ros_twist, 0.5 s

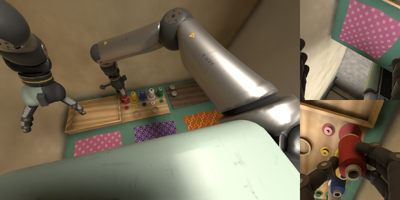R 529 89 940, 4 -3 -100, 94 35 3, 37, tips 0 -25 145, 23 17 145, 0 30 147, -23 20 145. L 314 289 1148, -31 29 -91, 25 -89 -37, 126, tips 0 76 145, 23 -74 147, 0 -74 147, -23 -74 147. Base. Head -12 60. Camera 118 -13 1494, 49 -10 -87, -21 -98 0

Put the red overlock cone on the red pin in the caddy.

right_twist: {linear: {x: 0.000, y: 0.001, z: -0.024}, angular: {x: 0.00, y: 0.00, z: 0.00}}
right_gripper: {position: 0.022}
right_thumb: {thumb_x: 0.000, thumb_y: -0.001, thumb_z: 0.002}
right_index: {index_x: 0.000, index_y: 0.000, index_z: 0.000}
right_middle: {middle_x: 0.000, middle_y: 0.000, middle_z: 0.000}
right_ring: {ring_x: 0.000, ring_y: 0.000, ring_z: 0.000}
left_twist: {linear: {x: 0.000, y: 0.000, z: 0.000}, angular: {x: 0.00, y: 0.00, z: 0.00}}
left_gripper: {position: 0.126}
left_thumb: {thumb_x: 0.000, thumb_y: 0.000, thumb_z: 0.000}
left_index: {index_x: 0.000, index_y: 0.000, index_z: 0.000}
left_middle: {middle_x: 0.000, middle_y: 0.000, middle_z: 0.000}
left_ring: {ring_x: 0.000, ring_y: 0.000, ring_z: 0.000}
cmd_vel: {linear: {x: 0.000, y: 0.000}, angular: {z: 0.000}}
head: {pan: 0.00, tilt: 0.00}
